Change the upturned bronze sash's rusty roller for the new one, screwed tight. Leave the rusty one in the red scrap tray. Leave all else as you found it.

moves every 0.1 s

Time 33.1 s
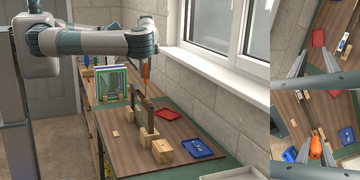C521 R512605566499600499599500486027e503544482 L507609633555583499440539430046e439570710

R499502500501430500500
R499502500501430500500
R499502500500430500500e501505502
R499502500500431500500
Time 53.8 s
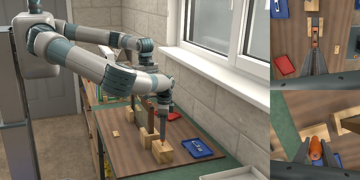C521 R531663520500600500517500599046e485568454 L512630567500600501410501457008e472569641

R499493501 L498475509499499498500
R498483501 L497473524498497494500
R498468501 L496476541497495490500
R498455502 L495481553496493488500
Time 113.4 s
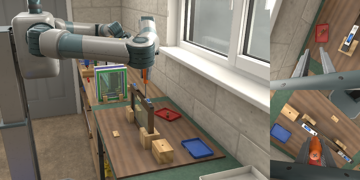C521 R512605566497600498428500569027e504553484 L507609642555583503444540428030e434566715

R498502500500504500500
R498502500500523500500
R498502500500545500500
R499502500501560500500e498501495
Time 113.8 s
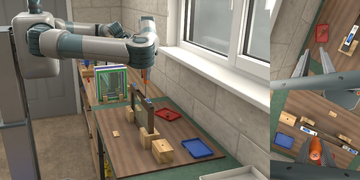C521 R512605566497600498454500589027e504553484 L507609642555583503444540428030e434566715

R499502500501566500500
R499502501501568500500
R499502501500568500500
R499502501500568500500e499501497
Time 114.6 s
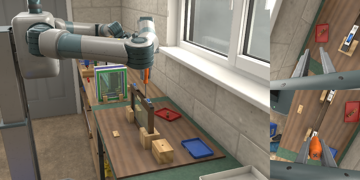C521 R512605566500600503591499542027e503553482 L507609642555583503444540428030e434566715

R500502500501564500500
R500502500501546500500
hold
R499502499500510500500
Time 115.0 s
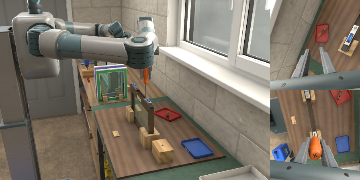C521 R512606566501600503600500496030e503552481 L507609642555583503444540428030e434566715

hold
hold
R499501500500499499500
R499501500500496499500
R499500500500495500500
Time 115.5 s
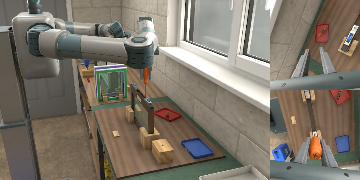C521 R512606566501600503600499497030e503552481 L507609642555583503444540428030e434566715

R499497500500497500500
R499488500
R499478498500501499500
R503474488500506499500
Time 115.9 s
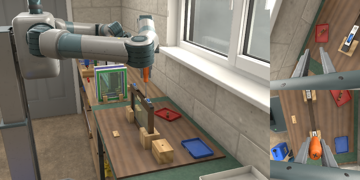C521 R513603566501600503600499500030e503551481 L507609642555584503444540428030e435566715

R507476477500512500500
R512485466500517500500
R514494460500520500500
R515504459500521500500
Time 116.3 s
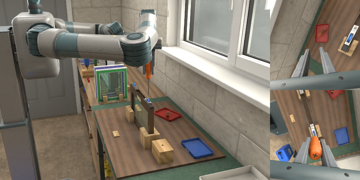C521 R516597556502600503598499482030e499548473 L507609642555583503444540428030e434566715

R515510460500522500500
R514517463500522500500
R513522464500522500500e484508475
R512525465500521500500e483508475
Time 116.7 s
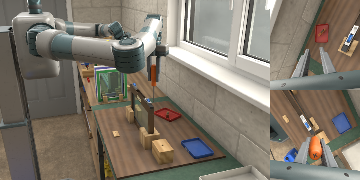C521 R522602543502600503590500456030e493551462 L507609642555583503444540428030e434566715

R512526465500521500500
R512526466500522499500
R512527466499522499500
R513530466499521499500
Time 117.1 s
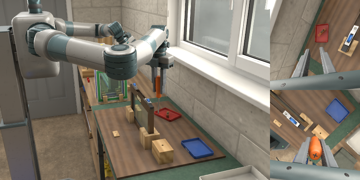C521 R527612530503600502575500434030e487554453 L507609642555583503444540428030e434566715

R512535468500520500500
R509544475500516499500
R505551484500510499500
R501551493500505499500
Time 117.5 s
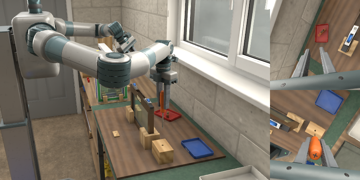C521 R531627521503600502560499420030e482559448 L507609642555583503444540428030e434566715

R499545498
R499534500
R498523501
R498511501
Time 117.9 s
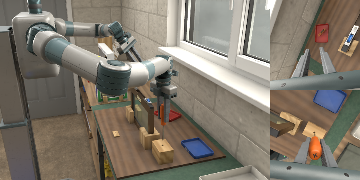C521 R531641520503600502559499419030e481565449 L507609642555583503444540428030e434566715

hold
hold
hold
R499505501
R499510502500500501500e504501504
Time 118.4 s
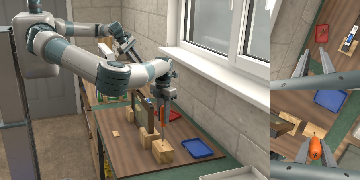C521 R531643520504600502559499419030e481565449 L507609642555583503444540428030e434566715

R498514501e504503505
R499513501
R499512501
R498511501
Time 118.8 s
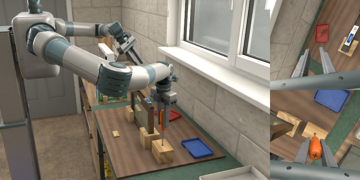C521 R531648520503600502559500419030e482567450 L507609642555583503444540428030e434566715

R498507500
hold
hold
hold
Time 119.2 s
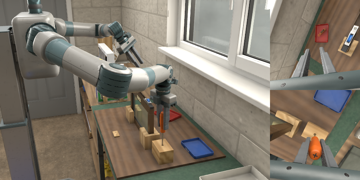C521 R531650520503600502559500419030e482568450 L507609642555583503444540428030e434566715

R499506501
R499514501
R499522501
R499525500
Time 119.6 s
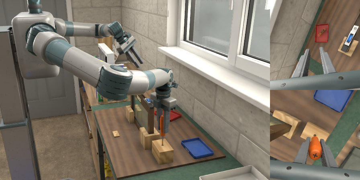C521 R531656520502600502559500419030e482569451 L507609642555583503444540428030e434566715

R498523501
R498518500
R498510501
hold
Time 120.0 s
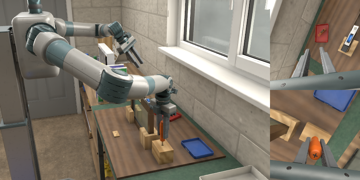C521 R531662520503600502559500419030e482573452 L507609642555583503444540428030e434566715

R499500500
hold
hold
R499499500500500500530
hold
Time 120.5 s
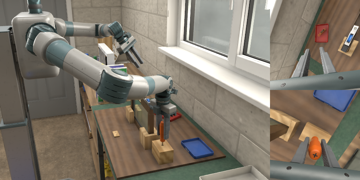C521 R531663520503600502559500419052e482573452 L507609642555583503444540428030e434566715

hold
hold
R499497501
R499487501
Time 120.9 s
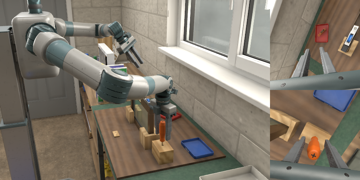C521 R531662520503600502559500419060e482573452 L507609642555583503444540428030e434566715

R499475501
R499460500
R499449501500500499500
R499442501500500494500
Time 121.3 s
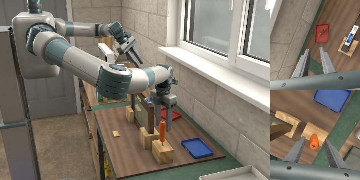C521 R531648520504600502559499419060e481568450 L507609642555583503444540428030e434566715

R500443501500500489500
R501452500499500484500e491481486
R502464500499500481500
R502471500500500479500
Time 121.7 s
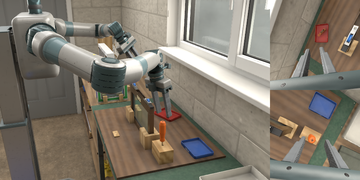C521 R532632520524597501557487419060e478561444 L507609642555583503444540428030e434566715

R503474501500500478500
R502475501500500479500
R501477501500500480500
R501480501500500484500
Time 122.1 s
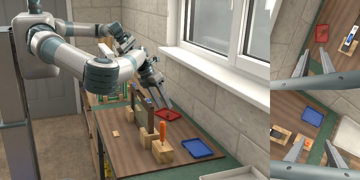C521 R533624520547588502552473419060e473560440 L507609642555583503444540428030e434566715

R500485501500500488500
R500490501500499493500
hold
R499498501500500499500
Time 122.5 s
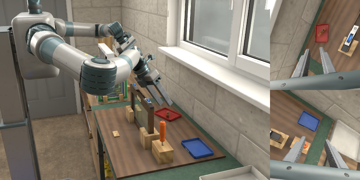C521 R534621520555584502550469419060e471560438 L507609642555583503444540428030e435566715

hold
hold
hold
hold
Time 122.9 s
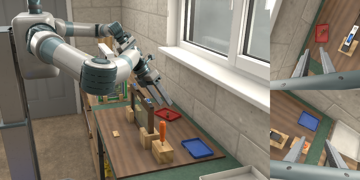C521 R534621520555584502550469419060e471560438 L507609642555583503444540428030e435566715

hold
hold
hold
hold
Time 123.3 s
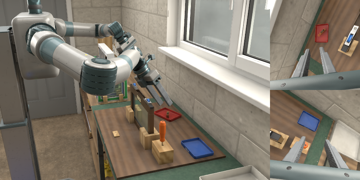C521 R534621520555584502550469419060e471560438 L507609642555583503444540428030e435566715

done
